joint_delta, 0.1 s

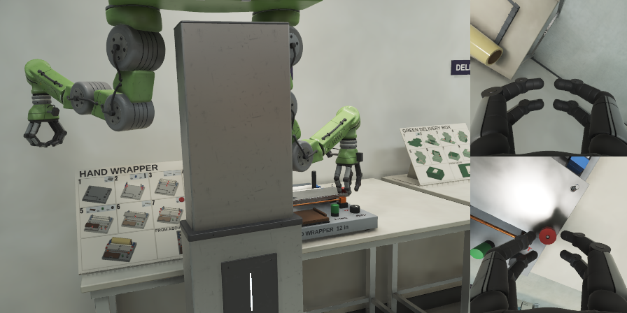R joints 68 -6 20 100 116 152 109, 211 -524 110, -1 1 -100, 49 -87 -1, 39, tips 19 -28 147, 18 27 147, -18 27 146, -18 -27 146. L joints 35 17 75 22 117 151 27, 497 492 311, 0 0 -100, -57 82 0, 14, tips 18 15 131, 18 -15 131, -18 -15 130, -18 15 131. Torso joints 845. Base. Camera -980 281 462, 94 -30 -15, -31 -95 -4

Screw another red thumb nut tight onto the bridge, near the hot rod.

R494493537461518475263501t500500500i500500500m500500500r500500500 Lt500500500i500500500m500500500r500500500 B500500500
